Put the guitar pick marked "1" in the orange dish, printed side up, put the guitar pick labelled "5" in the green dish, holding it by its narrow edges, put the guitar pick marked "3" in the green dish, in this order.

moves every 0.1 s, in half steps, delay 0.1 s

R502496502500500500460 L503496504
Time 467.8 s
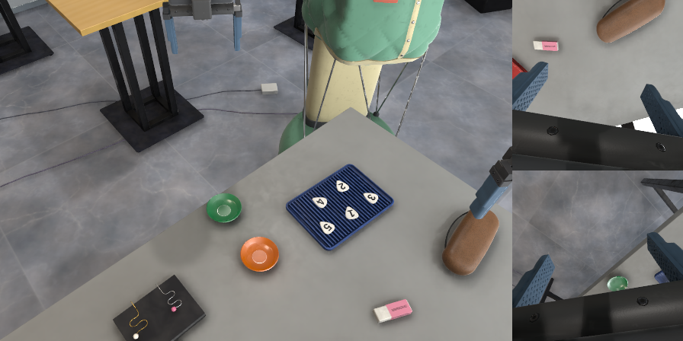C551 R478615419500600500600500510110e416560530 L590611323500600500600500510110e683574408

R511498494500500500460
R525498480500498500460
R538500468500498500460e491518426
R543502461500498500460e499506421
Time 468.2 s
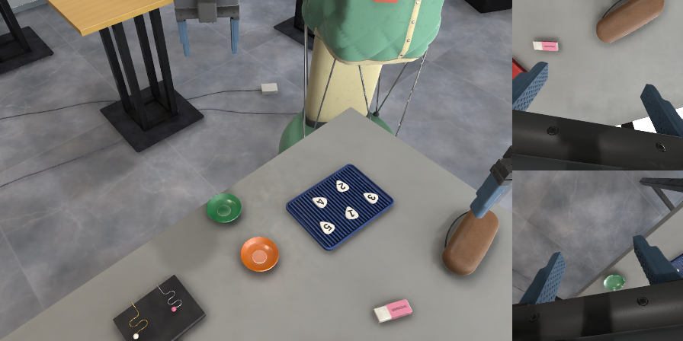C551 R483615415500600500599500511062e415561522 L590611323500600500600500510110e683574408

R545502461500498500473e525452436
R552502458498498500500e543420437 L503496504
R560502451498498500500e546426425
R561506447e542444415
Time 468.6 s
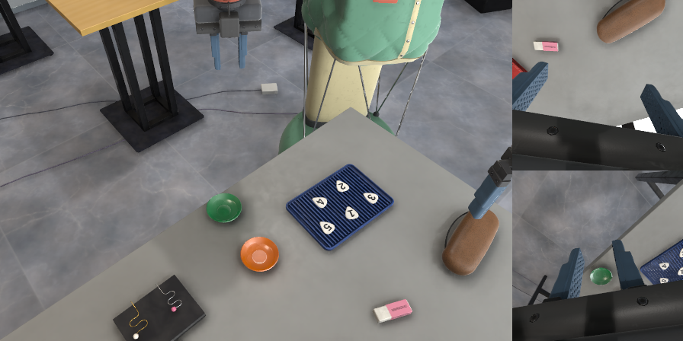C551 R494616405499600500599501512035e423548509 L590611323500600500600500510110e683574408

R564514442498498498500e549448406 L498498502
R569518435498496498500
R573522433498496498500 L500498502
R579524430498496500500
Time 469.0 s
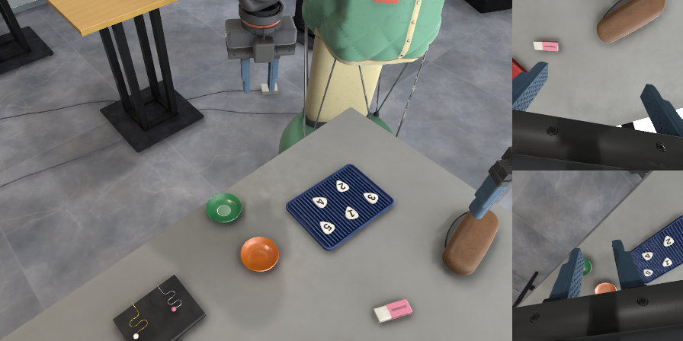C551 R508621391500600500599500514035e434537490 L590611323500600500599500510110e682574408

R581528430498496500500
R581532430
R577538430500496498500
R577544432
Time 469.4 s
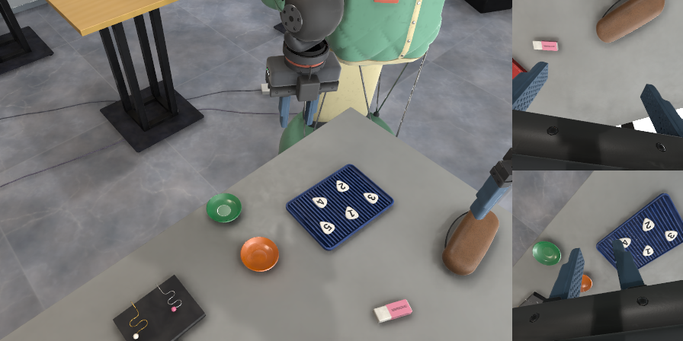C551 R525628376499600501599500517035e450530469 L590611323500600500599500510110e683574408

R573548435498496498500e567512391
R572554437e544548386
R566564440498496500500e528574387
R559572445e525582393
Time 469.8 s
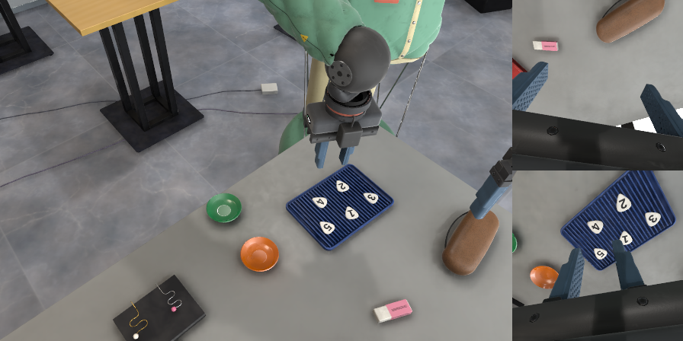C551 R538639364500600501598500519035e458533453 L590611323500600500599500510110e682574408

R548574457498496498500e532564413
R532568473498496498500e533542435 L503494504
R520552487e527532452
R510536497498498500500
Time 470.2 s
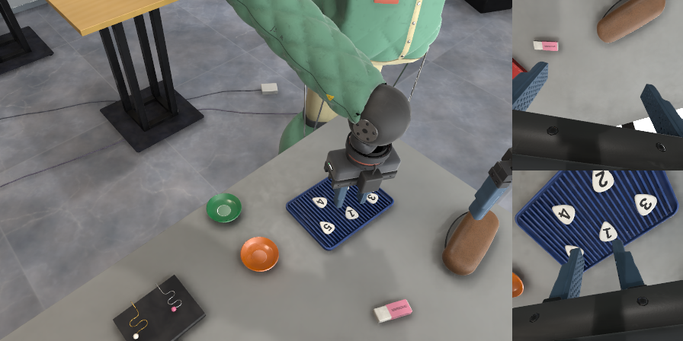C551 R547656355500600501598500521035e464545435 L590611323500600500600500510110e683574408

R504520499 L501498504
hold
hold
hold
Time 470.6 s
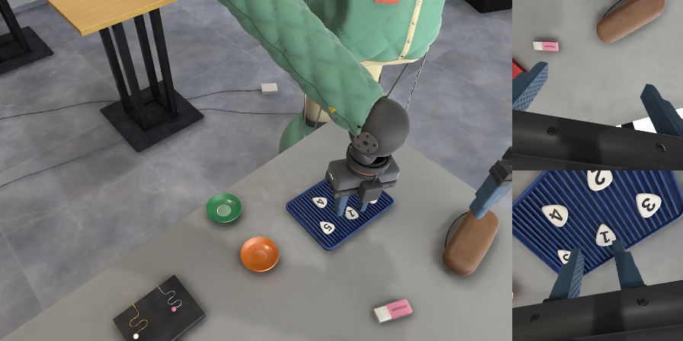C551 R547659355500600500598500522035e465547434 L590611323500600500599500510110e683574408

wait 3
R503494504
hold
hold
R503498504
R507510507
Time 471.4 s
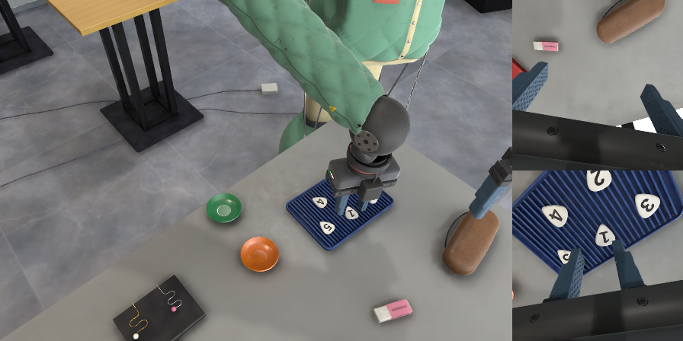C551 R548658355500600500598500522035e465546434 L590611323500600500600500510110e683574408

R511520508
R513524508
R509520507
R505516505
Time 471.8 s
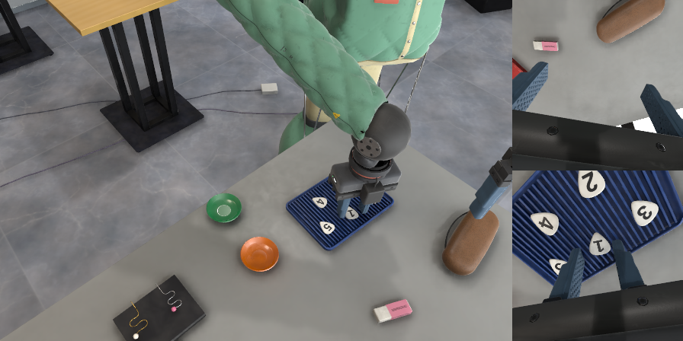C551 R550663356500600500598500522035e467547432 L590611323500600500600500510110e683574408

R503512504
R500506502
hold
hold
hold
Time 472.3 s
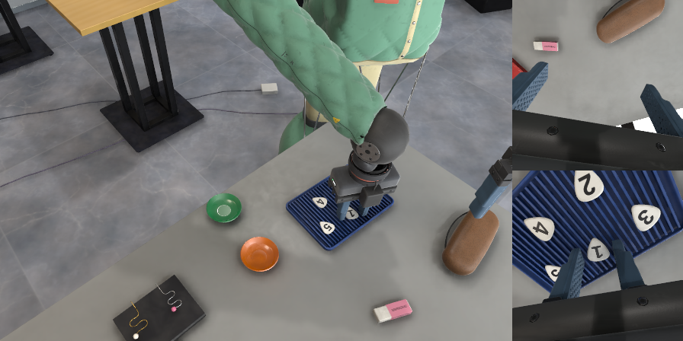C551 R550665356500600500598500522035e467548431 L590611323500600500600500510110e683574408

R500502502500500500465
hold
hold
hold
hold
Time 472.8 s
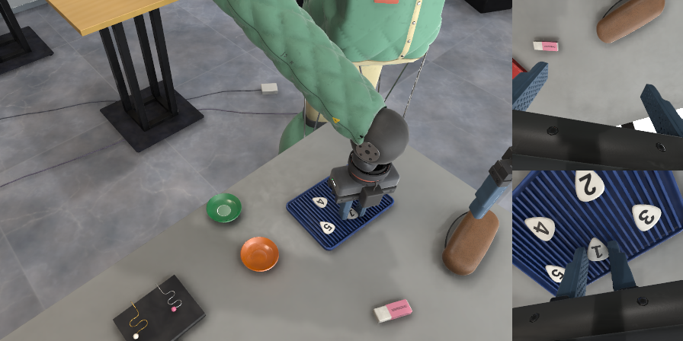C551 R550665356500600500598500522025e467548431 L590611323500600500600500510110e682574408

hold
R496488499
R489476496
R470462488500498500500
R450458479500494500500
R431462468500490500500
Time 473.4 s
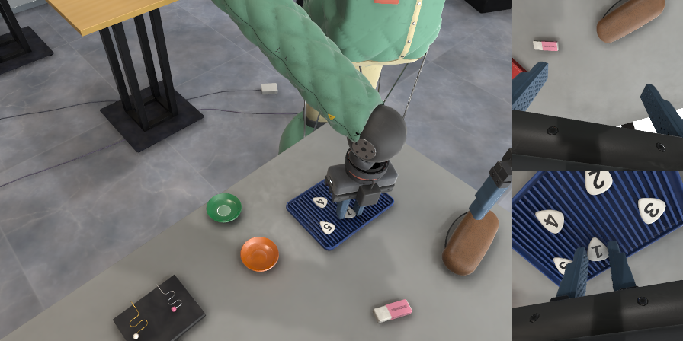C551 R545660354500600500597500523025e462548435 L590611323500600500600500510110e683574408

R418470461500486502500
R411478458500484502500
R409486457498484500500
R407492457498486500500
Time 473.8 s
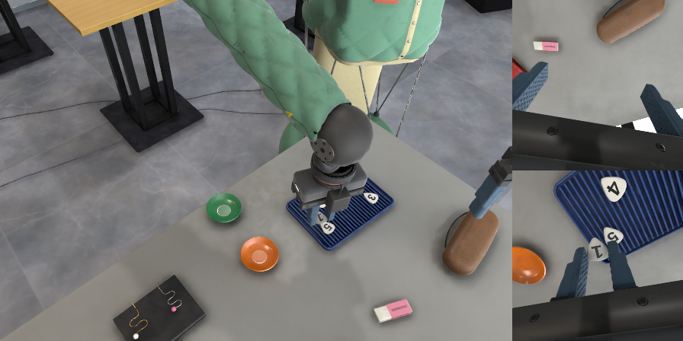C551 R530655346500600501595500532025e456551438 L590611323500600500600500510110e683574408

R411498458498486502500 L503496504
R420506463500484502500
R437512471500484500500
R459516482498488500500
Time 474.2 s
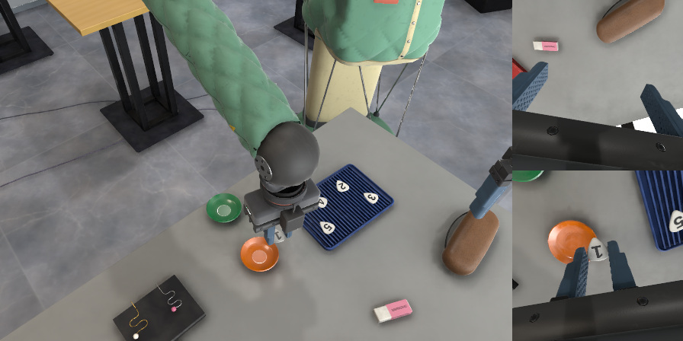C551 R510656337500600500590500543025e449558441 L590611323500600500600500510110e683574408

R476516491498492502500
R493508497
hold
hold
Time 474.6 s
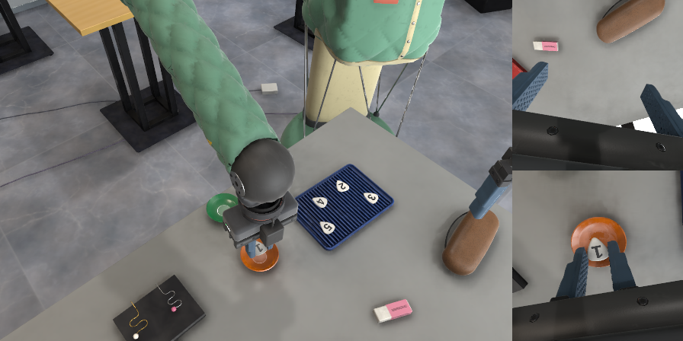C551 R504660334500600500588500548025e448561440 L590611323500600500600500510110e683574408

R501496504
R501498504
R501508504
R501518504
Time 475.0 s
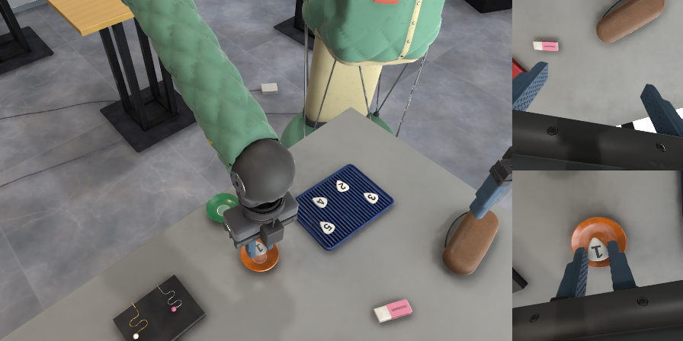C551 R504660334500600500588500548025e448561441 L590611323500600500600500510110e683574408

R503520504
R502516502
R502508502
hold
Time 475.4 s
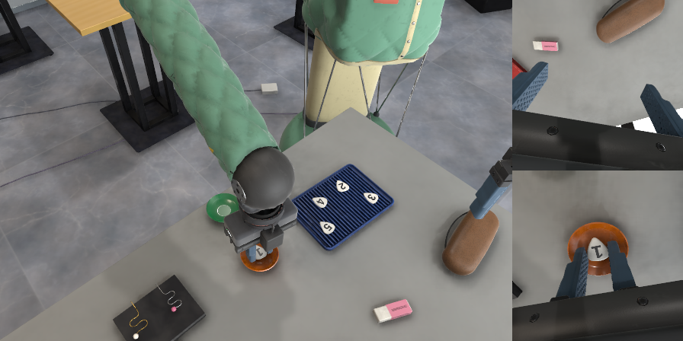C551 R504665334500600500587500548025e448562439 L590611323500600500600500510110e683574408

hold
hold
hold
R500496502500500500510
R500496502500500500505
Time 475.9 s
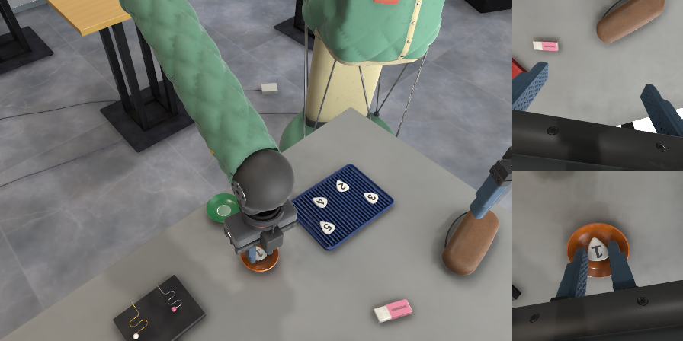C551 R504665334500600500588500548030e448562439 L590611323500600500600500510110e683574408

hold
hold
hold
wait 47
R507486505500500500505
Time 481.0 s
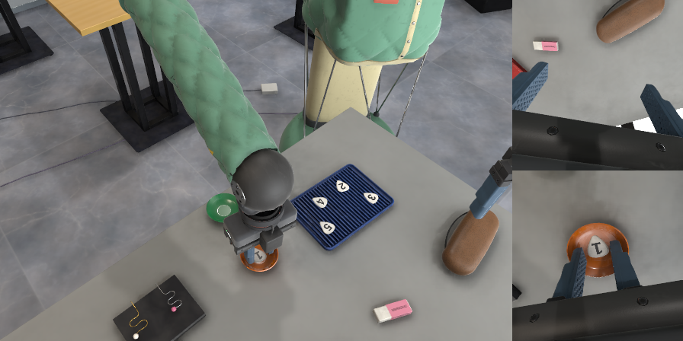C551 R504665334500600500588500548030e448562439 L590611323500600500600500510110e683574408

R513474508500498500500
R531466516500496500500
R550466523500492500500
R567470529500486500500
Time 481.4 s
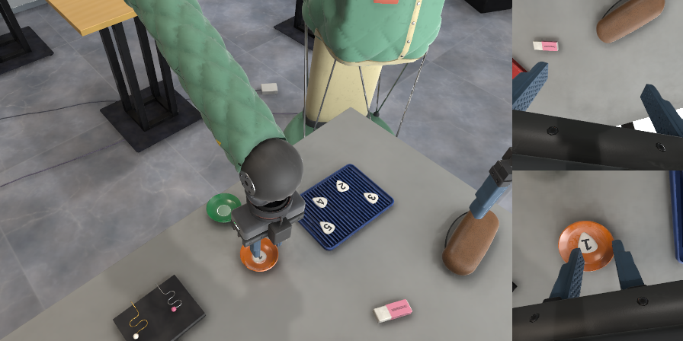C551 R508660336500600500586500550035e448560440 L590611323500600500600500510110e683574408

R580476533500482500500
R584484538500480500500
R584490538500480500500
R571496532500482500500
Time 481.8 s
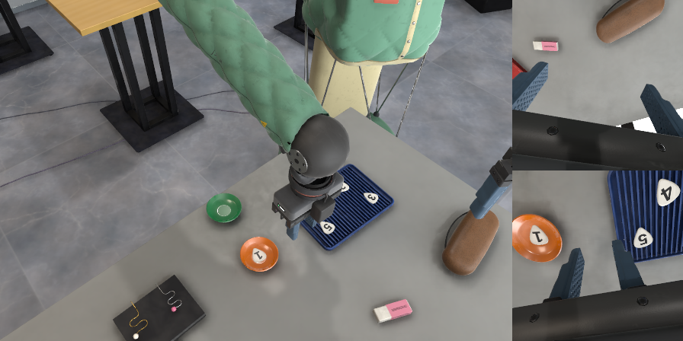C551 R525656343500600500579500561035e453556439 L590611323500600500600500510110e683574408

R561502528500482500500e524508470
R543506520500484498500
R524510513502490498500
R511506506
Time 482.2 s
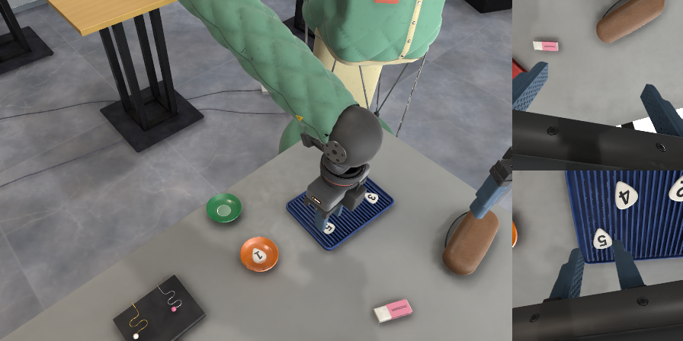C551 R536658348500600500571500571035e456554436 L590611323500600500600500510110e683574408

R507498503500498500500
hold
hold
R500510502
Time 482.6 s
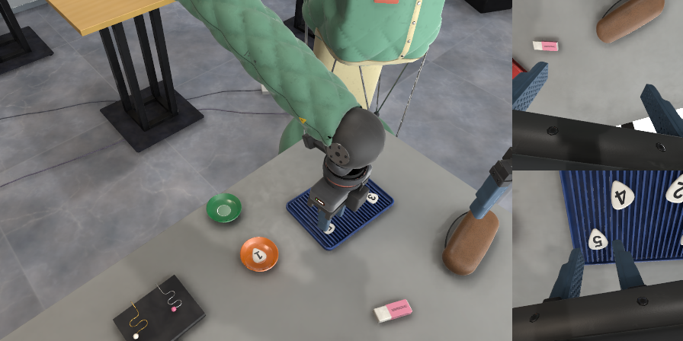C551 R537658348500600500570500572035e457555435 L590611323500600500599500510110e683574408

R500524502
R502526502
R502522502
R502516502
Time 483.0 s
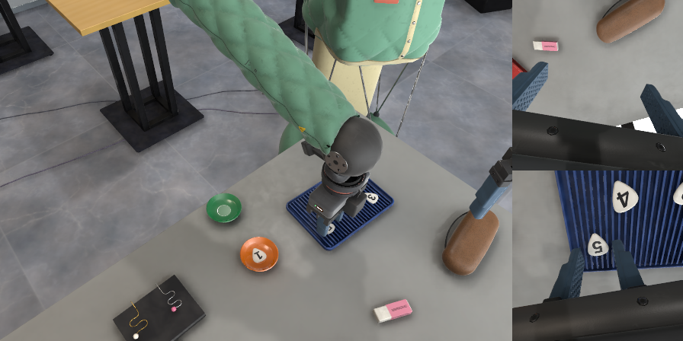C551 R537664348500600500570500572035e457557433 L590611323500600500600500510110e683574408

R500512502
hold
R500502502
hold
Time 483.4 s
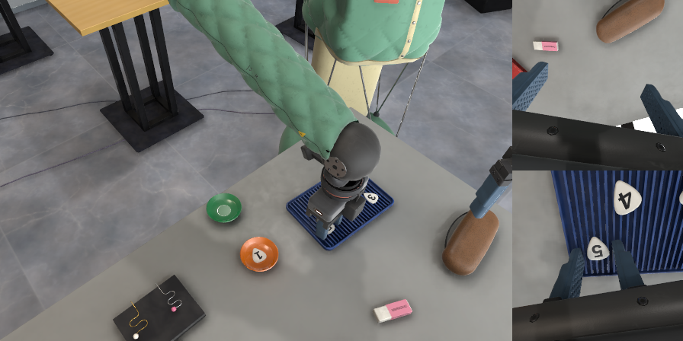C551 R537665348500600500570500572035e458557433 L590611323500600500600500510110e683574408

hold
R500502502500500500466
hold
hold
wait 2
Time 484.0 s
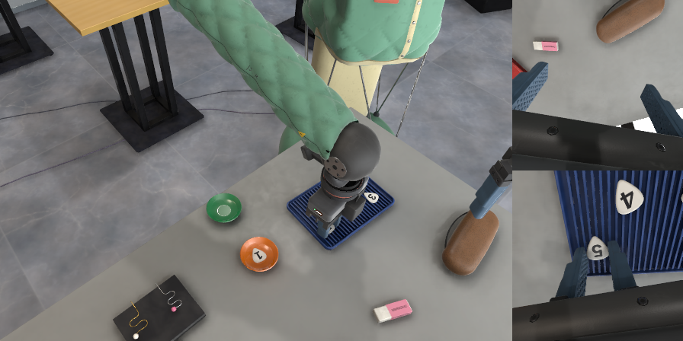C551 R537665348500600500570500572025e458557433 L590611323500600500600500510110e683574408

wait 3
R497488505
R487476506
R467462511
R446458516
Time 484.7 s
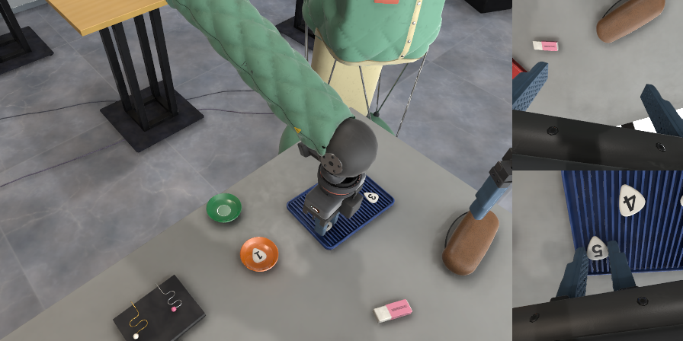C551 R535663349500600500570500572025e456557434 L590611323500600500600500510110e683574408

R422460519
R406468522
R401478525
R399486525
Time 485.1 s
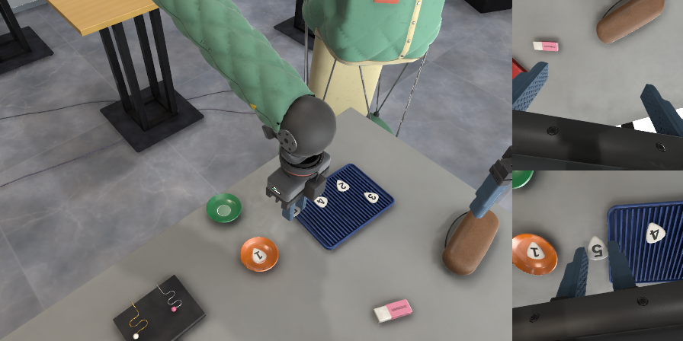C551 R515655353501600500570500572025e441559450 L590611323500600500599500510110e683574408

R401492525e448538546
R402498524e452542543
R410506521e461540536
R430512516
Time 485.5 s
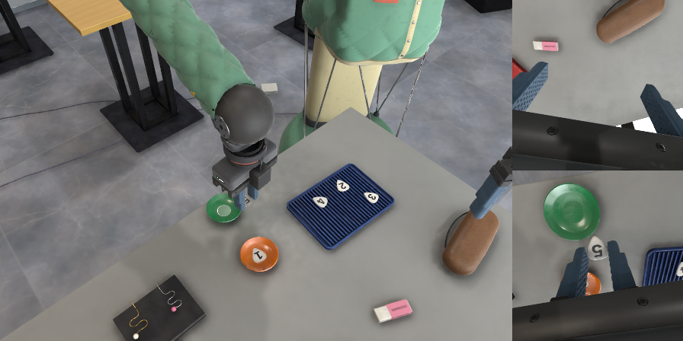C551 R493656358501600500570499572025e429567463 L590611323500600500600500510110e683574408

R457516512
R477516507 L504496501
R491510505
hold
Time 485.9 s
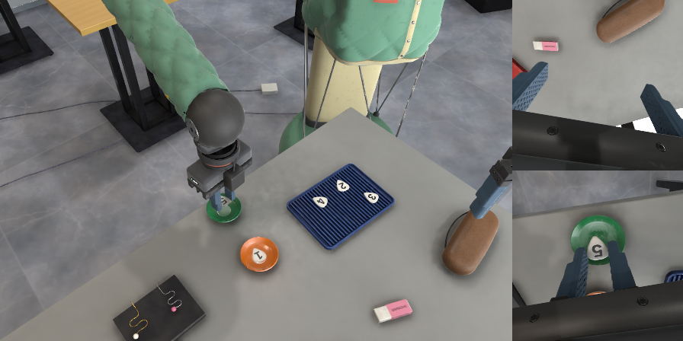C551 R487659359500600500570500572025e426570466 L590611323500600500600500510110e683574408

hold
R502496502
hold
L500498502
hold
R504496501
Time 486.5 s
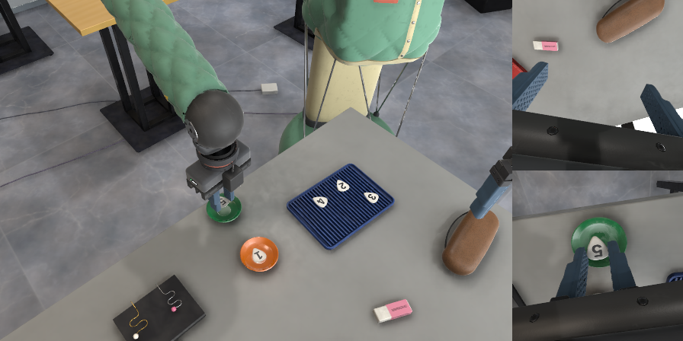C551 R487660359500600500570500572025e426571466 L590611323500600500600500510110e683574408

L503496504
hold
hold
hold
R501508504
